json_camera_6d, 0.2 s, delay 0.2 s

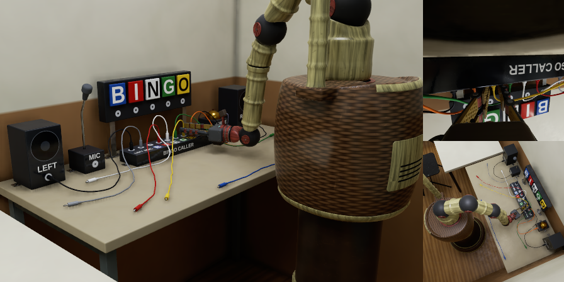R -103 -48 1863, -89 -11 44, -45 25 -86, 20. Base. Camera 1308, 0 -96 -27
{"arm": {"position": [-0.103, -0.048, 1.863], "rotation": [0.019, 0.962, 0.271, -0.451, 0.250, -0.857], "gripper": 0.020}, "base": [0.000, 0.000, 0.000]}

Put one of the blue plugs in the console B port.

{"arm": {"position": [-0.089, -0.048, 1.856], "rotation": [0.032, 0.961, 0.276, -0.451, 0.260, -0.854], "gripper": 0.020}, "base": [0.000, 0.000, 0.000]}
